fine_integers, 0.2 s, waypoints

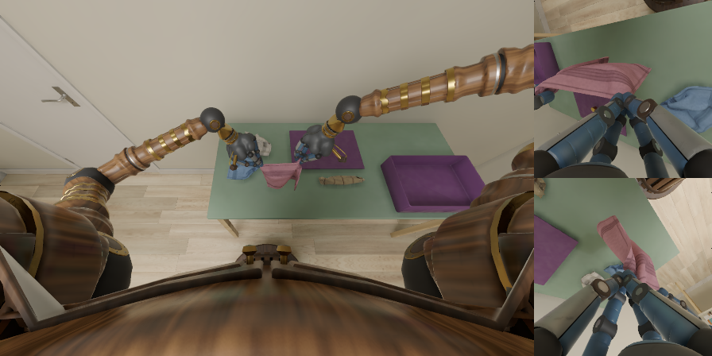R 538 -151 1139, 1 36 -93, -1 93 36, 3, tips 0 -7 182, 10 0 184, -1 15 183, -8 4 182. L 540 37 1102, -6 -52 -85, -64 67 -37, 0, tips 0 10 183, 8 0 183, -3 -6 182, -12 4 181. Base. Head 0 62. Camera 102 0 1786, 46 0 -89, 0 -100 0
53791,-15125,113906,-81,30807,5686,275,0,-697,18189,1036,-19,18363,-68,1538,18312,-760,357,18246,53992,3732,110226,9450,-26532,7151,0,0,996,18293,835,-4,18283,-304,-638,18197,-1206,367,18101,0,0,0,-4,10832

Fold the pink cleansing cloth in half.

53814,-15523,113427,2370,31045,5308,0,0,2002,16453,-3098,1,15726,29,-2378,15610,3163,20,15647,53916,3460,110619,9852,-26835,6401,0,0,-1925,16497,-3073,19,15763,45,3172,15732,2274,-4,15666,-2,5,1,16,10833
